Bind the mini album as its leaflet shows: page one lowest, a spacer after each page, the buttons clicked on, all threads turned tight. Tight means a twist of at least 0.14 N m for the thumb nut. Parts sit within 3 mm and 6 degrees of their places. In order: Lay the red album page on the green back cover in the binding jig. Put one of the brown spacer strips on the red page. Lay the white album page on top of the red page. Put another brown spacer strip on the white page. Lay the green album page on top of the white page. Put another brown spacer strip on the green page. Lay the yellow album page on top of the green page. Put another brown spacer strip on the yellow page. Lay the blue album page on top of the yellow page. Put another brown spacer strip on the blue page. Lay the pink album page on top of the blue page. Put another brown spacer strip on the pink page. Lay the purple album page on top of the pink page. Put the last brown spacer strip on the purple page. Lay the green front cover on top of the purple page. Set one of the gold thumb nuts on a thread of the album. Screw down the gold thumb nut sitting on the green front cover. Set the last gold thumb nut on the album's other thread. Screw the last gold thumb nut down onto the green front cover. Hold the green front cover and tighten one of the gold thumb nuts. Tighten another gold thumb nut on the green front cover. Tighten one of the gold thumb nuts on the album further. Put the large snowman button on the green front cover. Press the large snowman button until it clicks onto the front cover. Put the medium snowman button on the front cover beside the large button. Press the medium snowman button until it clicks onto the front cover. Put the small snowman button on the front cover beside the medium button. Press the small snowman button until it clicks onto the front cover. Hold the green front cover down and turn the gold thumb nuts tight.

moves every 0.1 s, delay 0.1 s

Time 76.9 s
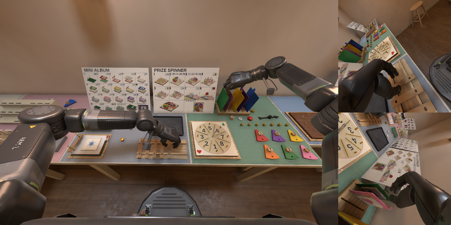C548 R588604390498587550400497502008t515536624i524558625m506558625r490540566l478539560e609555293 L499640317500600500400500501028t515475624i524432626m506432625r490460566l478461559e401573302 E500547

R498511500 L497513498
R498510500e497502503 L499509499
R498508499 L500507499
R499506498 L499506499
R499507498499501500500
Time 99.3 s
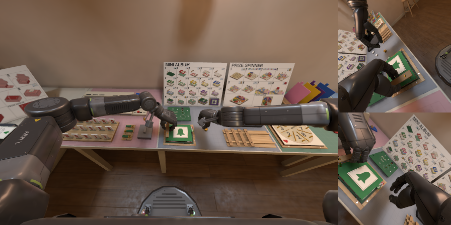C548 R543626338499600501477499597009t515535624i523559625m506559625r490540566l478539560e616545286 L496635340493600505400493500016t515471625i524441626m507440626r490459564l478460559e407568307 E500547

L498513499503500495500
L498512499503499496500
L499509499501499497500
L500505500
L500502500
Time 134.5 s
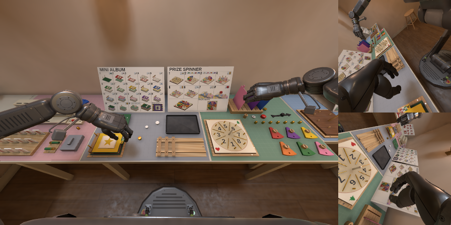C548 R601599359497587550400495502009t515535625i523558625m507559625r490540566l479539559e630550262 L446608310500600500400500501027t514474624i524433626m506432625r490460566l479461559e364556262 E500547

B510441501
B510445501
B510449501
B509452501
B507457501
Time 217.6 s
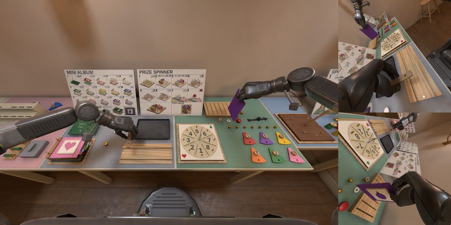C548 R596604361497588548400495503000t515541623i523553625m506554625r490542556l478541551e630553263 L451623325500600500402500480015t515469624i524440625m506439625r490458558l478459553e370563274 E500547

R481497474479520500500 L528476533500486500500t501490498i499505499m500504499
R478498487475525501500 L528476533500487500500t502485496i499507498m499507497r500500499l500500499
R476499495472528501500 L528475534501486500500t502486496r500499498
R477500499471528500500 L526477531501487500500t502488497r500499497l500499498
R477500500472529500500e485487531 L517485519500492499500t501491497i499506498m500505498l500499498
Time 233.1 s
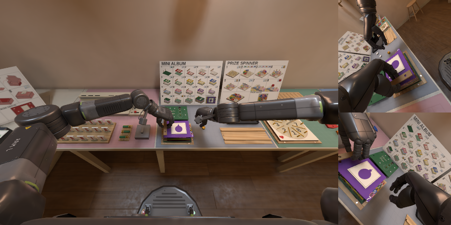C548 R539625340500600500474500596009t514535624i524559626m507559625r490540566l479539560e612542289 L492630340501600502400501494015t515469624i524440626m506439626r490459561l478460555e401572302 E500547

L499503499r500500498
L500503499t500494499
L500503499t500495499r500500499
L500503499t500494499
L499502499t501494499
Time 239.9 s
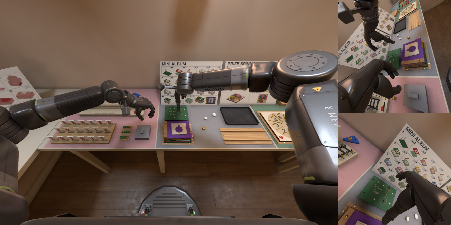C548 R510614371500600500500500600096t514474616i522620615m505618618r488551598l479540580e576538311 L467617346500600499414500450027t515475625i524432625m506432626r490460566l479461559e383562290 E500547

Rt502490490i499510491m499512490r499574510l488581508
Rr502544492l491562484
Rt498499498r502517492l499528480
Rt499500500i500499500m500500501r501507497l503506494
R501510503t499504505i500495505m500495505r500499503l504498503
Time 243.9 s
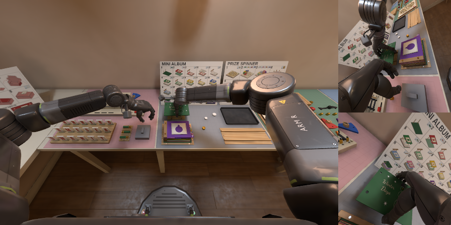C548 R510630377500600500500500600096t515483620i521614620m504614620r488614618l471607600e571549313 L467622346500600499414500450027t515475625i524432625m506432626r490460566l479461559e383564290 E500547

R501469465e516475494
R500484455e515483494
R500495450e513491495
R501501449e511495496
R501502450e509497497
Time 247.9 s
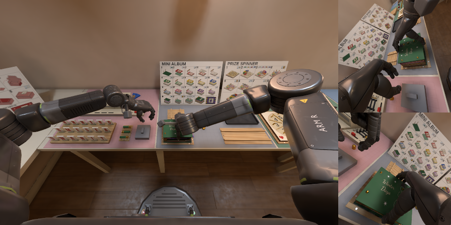C548 R509635340497600502498498600096t515483620i521613620m504614620r488613618l471607600e581549311 L467622346500600499414500450027t515475625i524432625m506432626r490460566l479461559e384564290 E500547

Rt500499500i500501500m500501500r500501500
Rt500498499i500501499m500501499r500501499l500502499
Rt500498498i500502498m500502498r500502498l500503498
Rt499498499i500502498m500503498r500503498l500503498
Rt500495497i500506496m500506496r500507495l500506495
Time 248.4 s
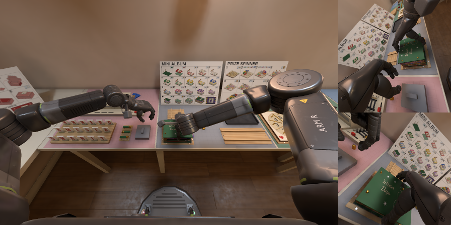C548 R509635340497600502498498600096t515481618i521615618m504616619r488615617l471610599e581549311 L467622346500600500414500450027t515475625i524432625m506432626r490460566l479461559e384564290 E500547

Rt501493497m500504498l501505495
R500499499t500495497i500503498l501505496
Rt499497498l500504496
Rt499499499
Rl499503497
R501498499
R501492499
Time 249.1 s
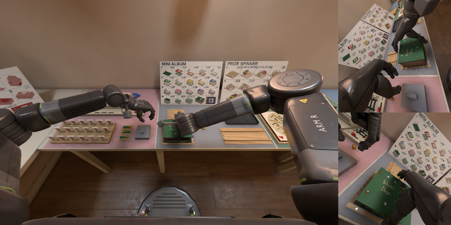C548 R509635340497600502498498600096t515473615i521620615m504620616r488621612l472614595e581549311 L467622346500600499414500450027t515475625i524432625m506432626r490460566l479461559e384564290 E500547

R501486499
R501484499l499503497
R500481499
R500469499e502478496 Le500501500
R501460499e503473494
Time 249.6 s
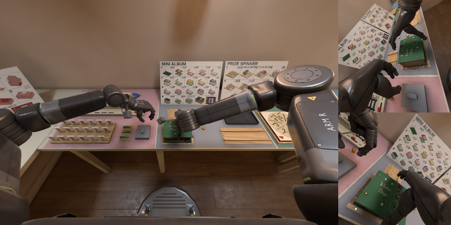C548 R509627340497600502498498600096t515473615i521620615m504620617r488621612l472615595e582542309 L467622346500600499414500450027t515475625i524432625m506432626r490460566l479461559e384565290 E500547

R501471499e503481495
Re500494499
L501500499
hold
hold
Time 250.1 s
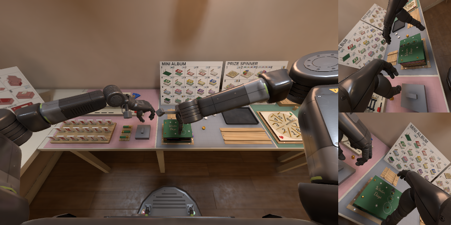C548 R509618340497600502498498600096t515473615i521620615m504620617r488622612l472615594e584537308 L467622346500600499414500450027t515475625i524432625m506432626r490460566l479461559e384565290 E500547

Rt500501501i500498502r500498501
Rt500505504i501494505m501496503r499481504l499497502
R500499499t501510506i502488508m502491506r500437494l502465512
Rt502512507i502487508m502488508r502425468l506432495
Rt503510505m501490506r503444451l507432464
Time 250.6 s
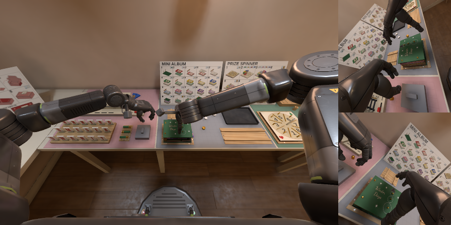C548 R509618340497600502498498600096t516482620i523610622m506613622r488561607l475578607e583537308 L467622346500600500414500450027t515475625i524432625m506432626r490460566l479461559e384565290 E500547

Rt500506503r502479460l504461454
hold
Rt498501500
R504498499500499499500t499503501i500493501m500497500r500500498l501501497 L501496499
R519495502499491498500t499508501i500487501m500491500 L504485498
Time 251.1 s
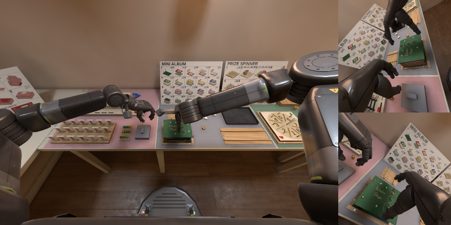C548 R509618340497600502498498600096t515488623i524605624m506607625r490540567l478539561e583537308 L467622346500600499414500450027t515475625i524432625m506432626r490460566l479461559e384565290 E500547

R535491506498482498500t500513501i500485501m500488500 L508472497
R543489506499478499500t500514500i500487500m500488500 L511466497500501500500
R544489506500477500500t500512500i500487500m500488500 L511468497
R544490506500477500500t500512500i500488500m500488500e544498463 L506480498
R543490507500478500500t500514500i500488500m500488500e540506464 Le501494502
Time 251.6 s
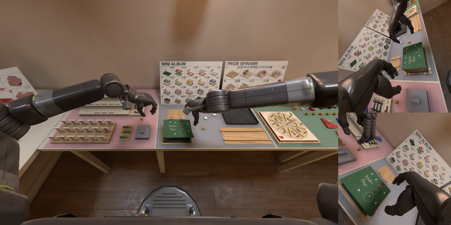C548 R528613343500600500464500593066t515505624i524583625m506590625r490540566l479539560e603534296 L471608346500600500413500450027t515475625i524432625m506432626r490460566l479461559e384560292 E500547

R540491506500479500500t500512500i500488500m500488500e533510467
R538491506500479499500t500511500i500495500m500488500e525507472
R537491506500480499500t500509500i500495500m500489500e520510476
R536490506500480500500t500502500m500499500l500500499e518519479 L500499499
R529493504500483500500t500499500i500499500m500499500e513522486
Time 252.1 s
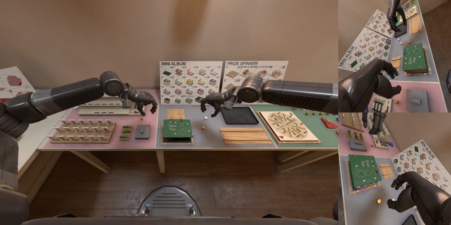C548 R552608347500600500429500570033t515523624i524570625m506571625r490540566l479539560e622540276 L471607345500600499413500450027t515475625i524432625m506432626r490460566l479461559e384558292 E500547

R515496501500491500500t500499500m500499500 L500498499
Rt500505499i500498499m500495499r500500499
Rt500501500i500499500m500498500r501500500
Rt500502500
Rt500505499i500497500m500498499r500500499l500500499
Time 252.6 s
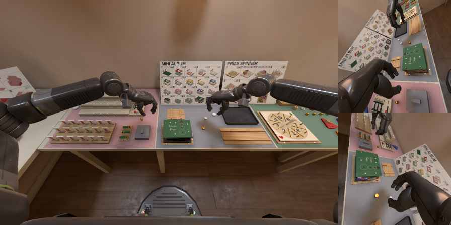C548 R556608348500600500424500565031t515523624i524569625m506569625r490540566l479539559e623543275 L471608346500600499413500450027t515475625i524432625m506432626r490460566l479461559e384558292 E500547

Rt500501500i500500501m500499500r499500500l500500501
R499499499i500501500 L499498499
Rm500501501r500500501
L499499499
R499498498
hold
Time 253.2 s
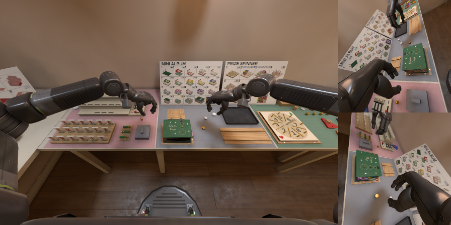C548 R556608348500600500424500565030t515524624i524569625m506569625r490540566l478539560e623543275 L471607346500600499413500450027t515475625i524432625m506432626r490460566l479461559e384558292 E500547

hold
B501504500
B503510500
R498499500 B503511500
hold
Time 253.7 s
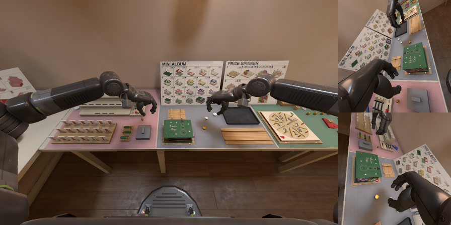C548 R555607348500600500424500565030t515524624i524569625m506569625r490540566l478539560e623543275 L470607346500600499413500450027t515475625i524432625m506432626r490460566l479461559e384558292 E500547

hold
hold
hold
hold
hold
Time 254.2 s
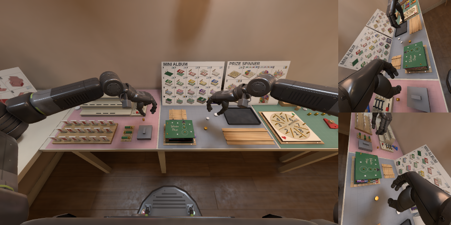C548 R556608348500600500424500565030t515524624i524569625m506569625r490540566l478539560e623543275 L471607346500600499413500450027t515475625i524432625m506432626r490460566l479461559e384558292 E500547

hold
hold
hold
hold
R499499500
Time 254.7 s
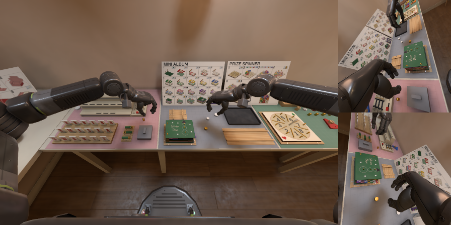C548 R556607348500600500424500565030t515524624i524569625m506569625r490540566l478539560e623543275 L471608346500600499413500450027t515475625i524432625m506432626r490460566l479461559e384558292 E500547

R497502501501499500500
R497516500
R499531499
R500539499
R500536499
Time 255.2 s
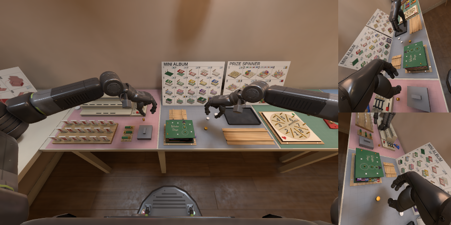C548 R555619348500600500423500564030t515524624i524569625m506569625r490540566l478539560e622548277 L471608346500600499413500450027t515475625i524432625m506432626r490460566l479461559e384558292 E500547

R500522498
Re498499503
hold
hold
R499512500
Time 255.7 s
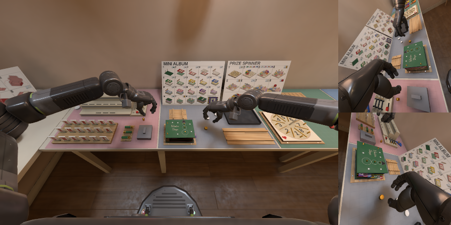C548 R555625348500600500423500564030t515524624i524569625m506569625r490540566l478539560e622548278 L471607345500600499413500450027t515475625i524432625m506432626r490460566l479461559e384558292 E500547

R498526500
R498532499
R499529499
R499517498
hold
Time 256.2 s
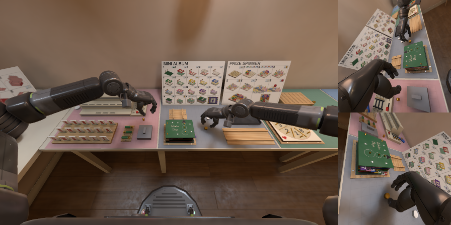C548 R554639348500600500423500564030t515524624i524569625m506569625r490540566l478539560e619554282 L471607345500600499413500450027t515475625i524432625m506432626r490460566l479461559e384558292 E500547

hold
R500499499
R500501500
R500509500
R500516499
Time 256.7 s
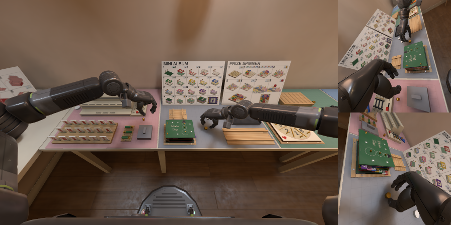C548 R555640348500600500423500564030t515524624i524569625m506569625r490540566l478539560e619555282 L471607345500600499413500450027t515475625i524432625m506432626r490460566l479461559e384558292 E500547

R500517498
R500512499
R499505499
Re497496504
hold
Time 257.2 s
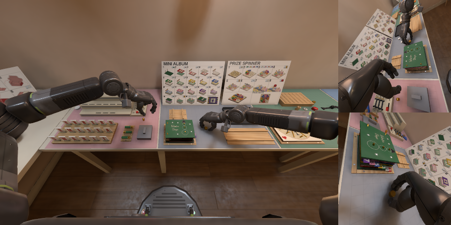C548 R554646348500600500423500564030t515524624i524569625m506569625r490540566l478539560e618557284 L471607345500600499413500450027t515475625i524432625m506432626r490460566l479461559e384558292 E500547

hold
Rt500502500i500498500m500497500
Rt500504500i500496500m500495500
Rt500504500i500496500m500495500
Rt500504500i500495500m500495500
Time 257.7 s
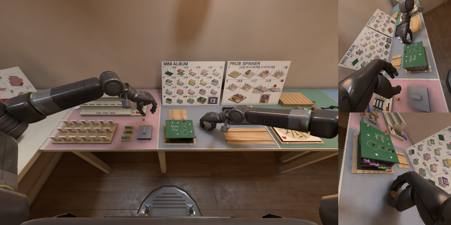C548 R554646348500600500423500564023t515527624i524566625m506565625r490540566l478539560e618557284 L471607345500600499413500450027t515475625i524432625m506432626r490460566l479461559e384558292 E500547

Rt500503500i500495500m500495500
Rt500503500i500495500m500495500
Rt500503500i500495500m500495500
Rt500504500i500495500m500494500
Rt500499500i500495500m500499499
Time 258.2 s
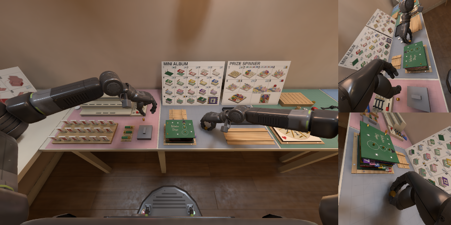C548 R555646348500600500423500564014t515530624i524560625m506559626r490540566l478539560e618557284 L471607345500600499413500450027t515475625i524432625m506432626r490460566l479461559e384558292 E500547

Rt500502500i500499500m500498499
Rt501508498i499498499m500496498r500500499l501500499
Rt501514496i499497498m500494497r500500497l501500497
R500498499t501511497m500495498
R500493499i499495499m500494498r500500497l501500497
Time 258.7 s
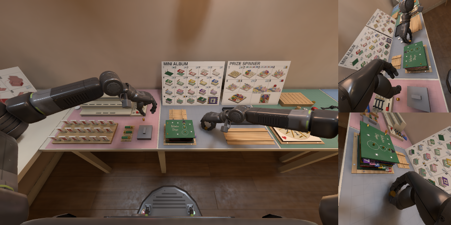C548 R555646348500600500423500564012t515532624i524558625m506558625r490540564l479539558e618557284 L471607345500600499413500450027t515475625i524432625m506432626r490460566l479461559e384558292 E500547

R499485500i499495499r500500497l501500497
R499471500
R499459499r500500497l500500498
R499453499t500510497i499495498r500500497l500500498
R497456499499498499500
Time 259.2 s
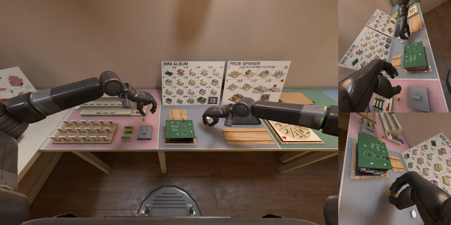C548 R555633348500600501423499564012t516531624i524558626m506558626r490540560l479540554e620552281 L471607345500600499413500450027t515475625i524432625m506432626r490460566l479461559e384558292 E500547

R483472499499485499500r500501497l500501498
R468490499499470500500
R461497500500463500500e475510532
R460497500500462500500t500511497r499501499l500501499e470510534
R460497500500463500500t500512497i499495498m499493497e467511532
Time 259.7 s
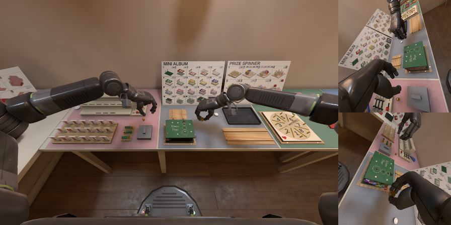C548 R541623348501600500403501525012t516531624i524558625m506558626r490541557l479541552e615551287 L471607345500600499413499450027t515475625i524432625m506432626r490460566l479461559e384558292 E500547

R461497498500463501500t500514496i499494498r500501499l500501499e462512533
R461497498500463501500r500502499e457510532
R461498499500463500500e451509532
R460497500501463500500t501513496e445506530
R462498499501463500500e441506526
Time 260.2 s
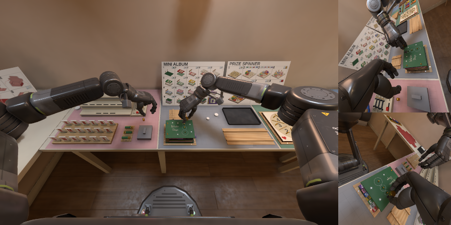C548 R520622348500600500410500456011t515532624i524558625m505558626r490543556l478542551e593557305 L471607345500600499413500450027t515475625i524432625m506432626r490460566l479461559e384558292 E500547

R461496499500463500500t501511497i499495498e435504521
R462498499500464499500t501512497i499494498e430504516
R461497499501463500500t501513496m500492496e425502511
R465498499501466500500e426505504
R478504499500478500500e449511497
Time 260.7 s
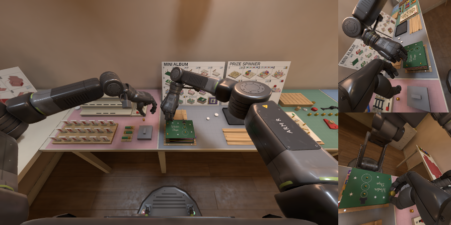C548 R499621348499600500459500409011t515532624i524558625m505558626r490543556l478542551e558559315 L471608345500600499413500450027t515475625i524432625m506432626r490460566l479461559e385558292 E500547

R493511499
R501509498501499499500
Li500496501
hold
Li501496501
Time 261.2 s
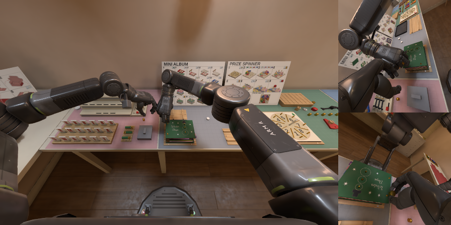C548 R495625348499600500471500404011t515532624i524558625m506558626r490543556l478542551e545563314 L471608345500600499413500450027t515475625i523434625m506432626r490460566l479461559e384558292 E500547

R500500499t501515495i498492497
R500504499t501521492i498489496m500489495 Li501496500
R501508499t501522492
R502510500i497489496m500488494
R501510500t501519494i497491497m500489495
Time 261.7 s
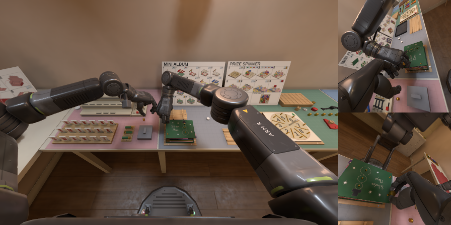C548 R495627348500600500471500404010t515533624i525557625m506558626r490543556l478542551e545564314 L471608345500600499413500450028t515475625i524431625m506432626r490460566l479461559e385558292 E500547

R501507499t501515495i498493498m500491496
R501504498t501516495 Li500502500
R501503499
R502504499t502518494i498491497m499490495
Rt502521493m499489495
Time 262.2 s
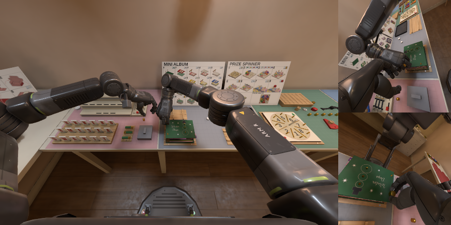C548 R495630348500600500471500404010t515532624i524557625m507558626r490543556l478542551e543566314 L471608345500600499413500450028t515475625i524431625m506432626r490460566l479461559e385558292 E500547

R502503499t503523491i498490496m499488494
hold
hold
R502502499t503523492
R502501500
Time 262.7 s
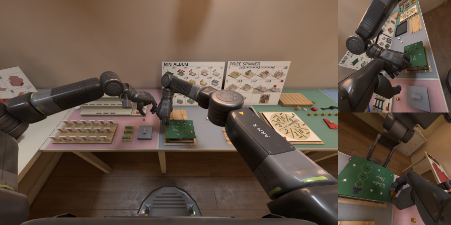C548 R495630348500600500471500404009t515532624i525556625m506557625r490543556l478542551e543567313 L471608345500600499413500450028t515475625i524432625m506432626r490460566l479461559e385558292 E500547

R501501500
hold
R501502498
R501502497
R502502497
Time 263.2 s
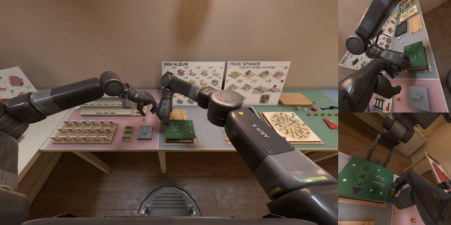C548 R495630348500600500471500404010t515532624i525556625m506557625r490543556l478542551e542567313 L471608345500600499413500450028t515475625i524432625m506432626r490460566l479461559e385558292 E500547

R503501497
R504501498
R504501500
R502500500t502519493i497492497m499491496
R501498501t501517494i497492497m500492497
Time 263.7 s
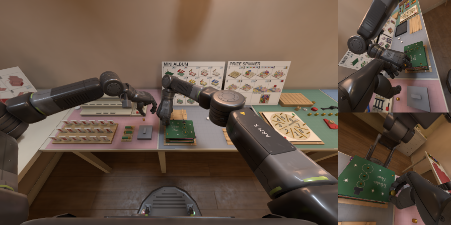C548 R495631348500600500471500404009t516533624i525557625m506557625r490543556l478542551e544567313 L471608345500600499413500450028t515475625i524432625m506432626r490460566l479461559e385558292 E500547

Rt501516495i497492497m500493497
R499498501m500492497
R499499501t501518494i498489496m499490496
R498499500t501520492i497487495m499489495
R498499499t500521492
